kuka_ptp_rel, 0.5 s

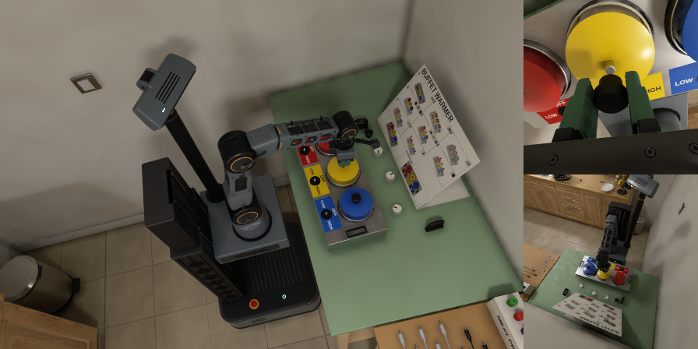R joints -7 3 106 0 72 16, 439 50 1041, -1 0 -100, -15 -99 0, 30. Torso joints 428. Base. Camera 221 -650 2240, -5 51 -86, 97 -20 -17

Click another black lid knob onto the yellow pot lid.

PTP_REL {A1 -0.02, A2 0.85, A3 3.08, A4 0.01, A5 -3.94, A6 -0.01}
GRIP(0.4)
